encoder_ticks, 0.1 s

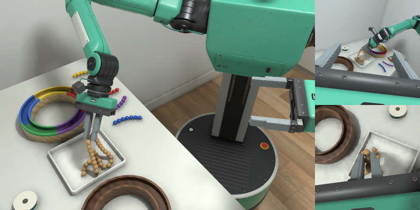R joints -34 109 27 122 -117 49 60, 582 -413 145, 64 -2 -77, -3 -100 0, 13. L joints 63 31 -36 108 -71 53 -23, 561 10 388, 7 -100 -7, -100 -7 2, 110. Torso joints 528. Camera 1060 -54 835, -67 -21 -71, -29 96 -1
1663,3286,2352,3441,721,2603,2734,13,2770,2401,1642,3276,1241,2646,1789,110,528

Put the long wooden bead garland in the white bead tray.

1609,3281,2334,3417,674,2559,2747,0,2770,2401,1642,3276,1241,2646,1789,110,528
